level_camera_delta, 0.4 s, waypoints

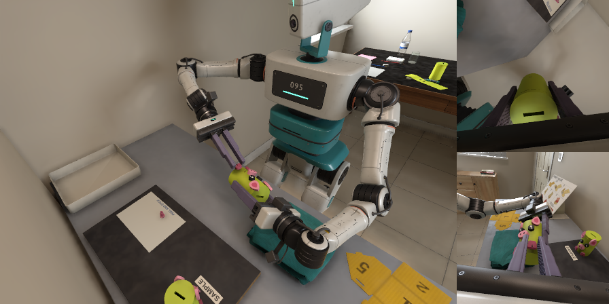R 3 459 526, 48 42 -77, -86 4 -51, 21. L 26 523 483, -50 14 85, -75 -55 -35, 69. Base. Camera 715, -3 62 78, 100 5 0

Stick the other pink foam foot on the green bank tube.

R500513499500500500499 L500500500500500498496 B499500500
